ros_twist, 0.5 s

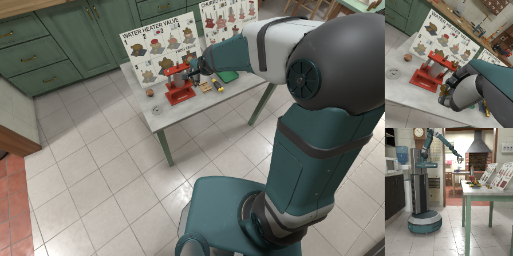R 507 285 1081, -3 6 -100, 91 42 0, 11, tips 16 33 124, 21 60 125, 4 57 126. Base. Head 12 62. Camera 5 187 1641, 46 10 -88, 21 -98 0

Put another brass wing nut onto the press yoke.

twist: {linear: {x: 0.002, y: -0.002, z: 0.000}, angular: {x: 0.00, y: 0.00, z: 0.00}}
gripper: {position: 0.000}
thumb: {thumb_x: -0.003, thumb_y: 0.000, thumb_z: 0.000}
index: {index_x: 0.000, index_y: 0.000, index_z: 0.000}
middle: {middle_x: 0.000, middle_y: 0.000, middle_z: 0.000}
cmd_vel: {linear: {x: 0.059, y: 0.001}, angular: {z: 0.110}}
head: {pan: 0.00, tilt: 0.00}
